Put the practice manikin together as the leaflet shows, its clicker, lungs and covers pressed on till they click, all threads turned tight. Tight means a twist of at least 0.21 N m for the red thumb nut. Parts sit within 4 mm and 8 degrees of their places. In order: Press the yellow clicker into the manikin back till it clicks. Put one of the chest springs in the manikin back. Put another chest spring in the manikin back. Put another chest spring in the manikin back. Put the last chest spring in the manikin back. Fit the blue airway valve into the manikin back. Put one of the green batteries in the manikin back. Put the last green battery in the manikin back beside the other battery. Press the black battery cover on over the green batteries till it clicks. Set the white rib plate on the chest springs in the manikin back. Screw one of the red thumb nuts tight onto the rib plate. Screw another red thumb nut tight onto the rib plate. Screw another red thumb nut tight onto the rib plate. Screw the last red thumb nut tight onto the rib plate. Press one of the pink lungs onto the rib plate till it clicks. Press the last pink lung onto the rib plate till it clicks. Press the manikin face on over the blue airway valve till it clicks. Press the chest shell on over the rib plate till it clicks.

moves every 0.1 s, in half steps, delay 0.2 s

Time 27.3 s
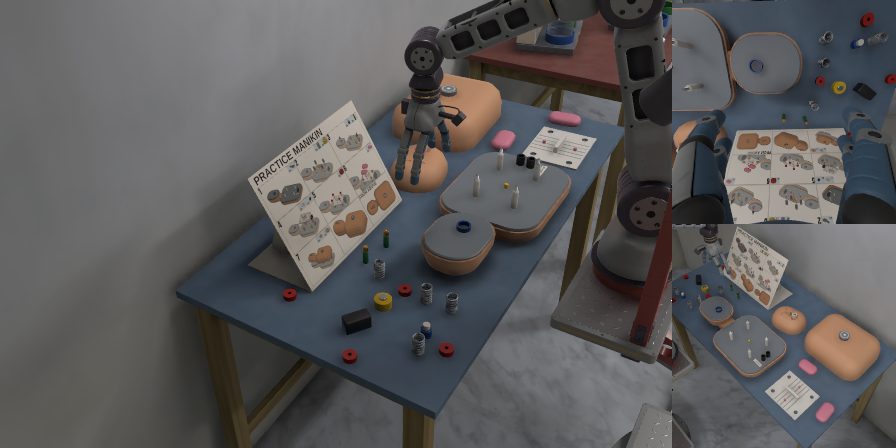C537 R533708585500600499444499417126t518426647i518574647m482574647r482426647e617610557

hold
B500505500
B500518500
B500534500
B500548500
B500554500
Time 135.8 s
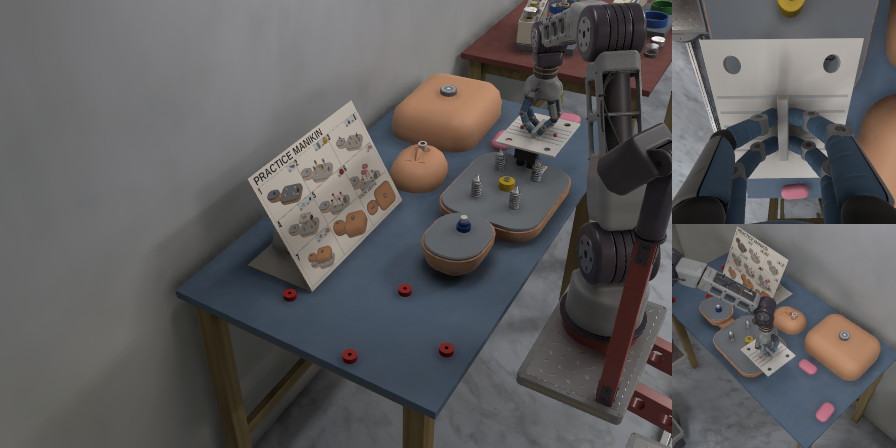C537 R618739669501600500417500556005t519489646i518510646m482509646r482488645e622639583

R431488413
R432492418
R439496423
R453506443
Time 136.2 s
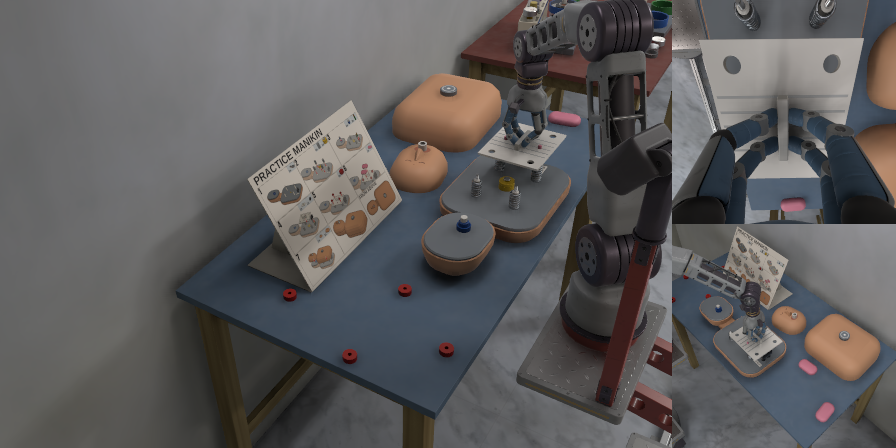C537 R603737651500600501418500557005t519489646i518510646m482509646r482488645e617632568

R469512463
R485510484
hold
hold
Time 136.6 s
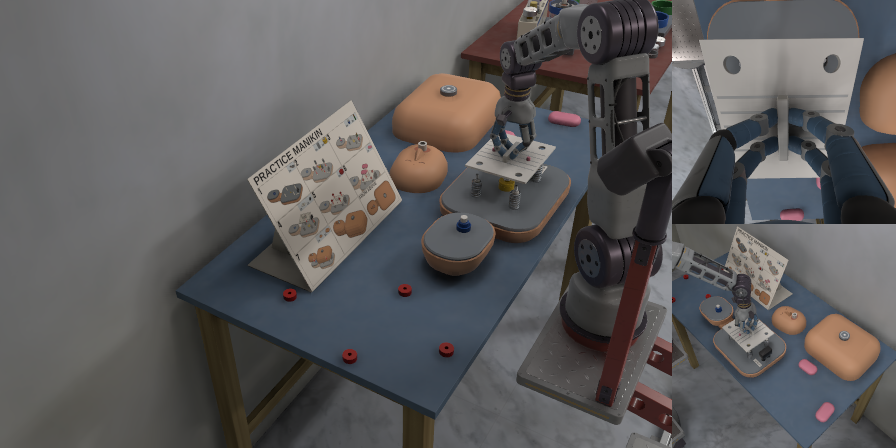C537 R595738640500600500418500557005t519489646i518510646m482509646r482488645e615629560

R500500500
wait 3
R500502500
R498508500
R498524500
R498536500
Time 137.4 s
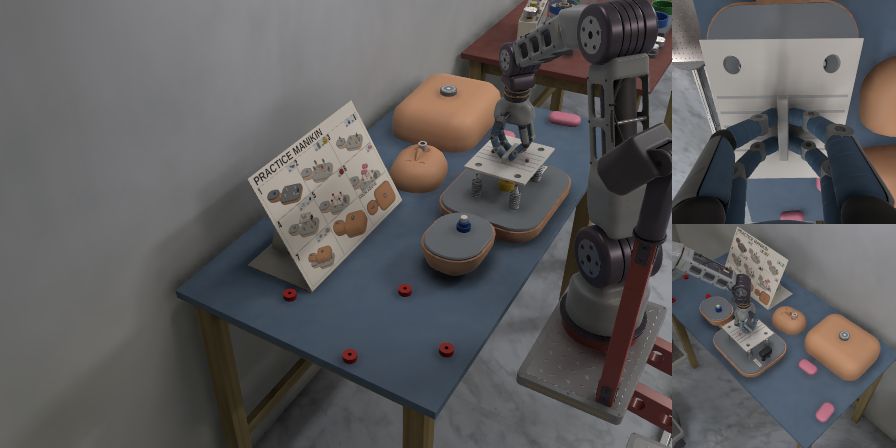C537 R594739640500600500418500557005t519489646i518510646m482509646r482488645e615629560

R500540500
R500536498
R500528500502498500500
R500520500
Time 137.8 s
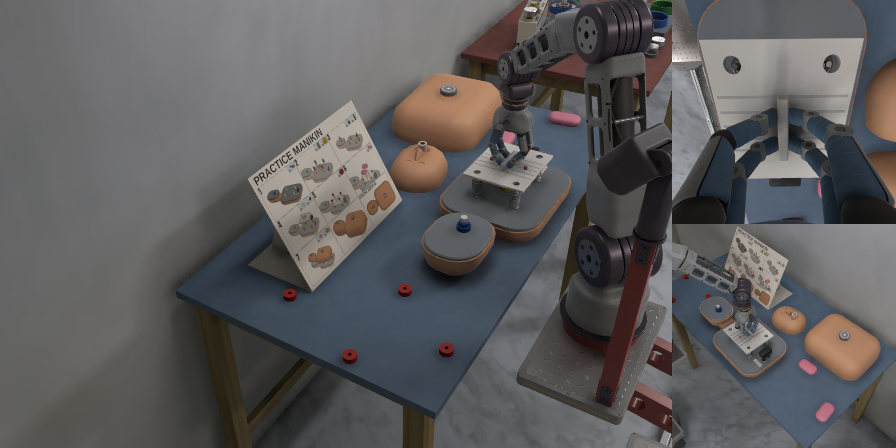C537 R594745640500600500418500557005t519489646i518510646m482509646r482488645e614630563

R500510500
hold
hold
Rt500515493i500478489m500478489r500522489
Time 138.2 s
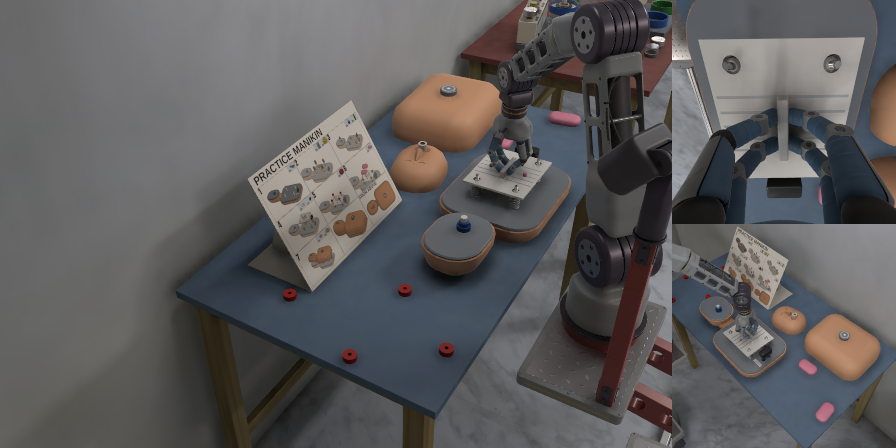C537 R594749640500600501418499557005t519489646i518510646m482509646r482488645e614631565

R500502500t500501500i500499500m500499500r500501500
R500500500t500499500i500501500m500501500r500499500
R500496500
R500478498t500500499m500500499
R495456495t500500499i500500499m500500499r500500499
R477442473t500496499i500504499m500504499r500496499
R454444449t500490500i500511500m500512500r500490500
